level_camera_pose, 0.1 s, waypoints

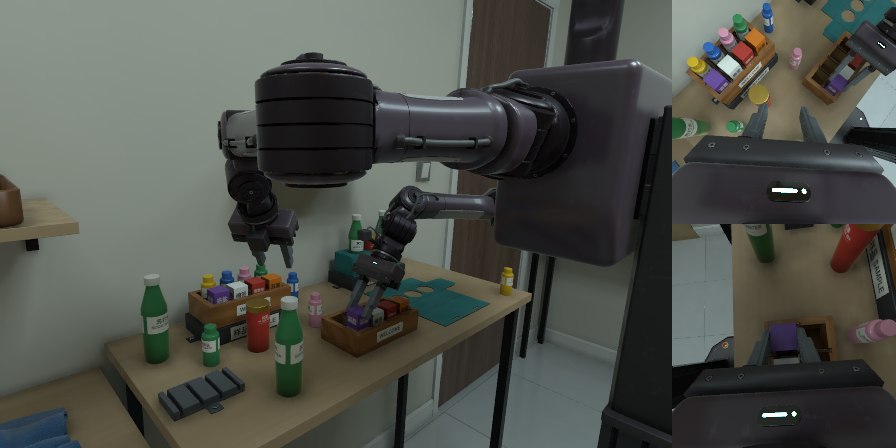R 61 370 848, -43 81 -40, -67 0 74, 36. L -112 234 765, 12 82 56, 98 0 -20, 46. Base. Camera 458, 1 20 98, 100 -3 0
R515592462457581460433500574036 L472558441512582556598500480046 B500500500

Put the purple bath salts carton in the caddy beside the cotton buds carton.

R515595462457581461432499573034 L472558441511582556598500480046
